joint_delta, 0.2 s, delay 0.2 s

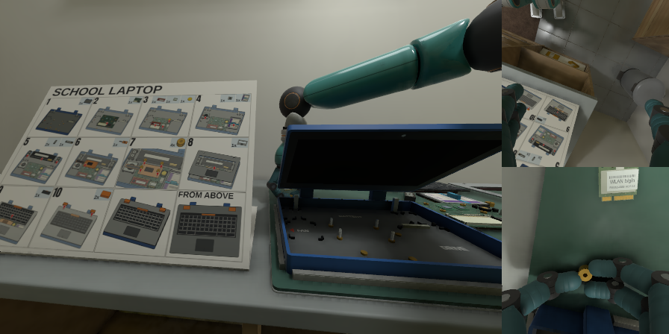R joints 105 65 -85 92 94 -77 140, 553 -225 5, 0 0 -100, 0 -100 0, 4, tips 0 -13 129, 12 11 130, -12 6 130. L joints 77 99 -17 119 117 -112 -39, 366 343 242, 0 0 -100, 1 100 0, 126, tips 0 75 145, 12 -74 147, -12 -74 147. Torso joints 401. Base. Camera 188 -24 164, 95 -25 -18, -25 -97 0

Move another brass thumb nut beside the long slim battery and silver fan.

R517553521519529461470496t500502499i500496499m500500500 L501499500500500499501500 B500500500
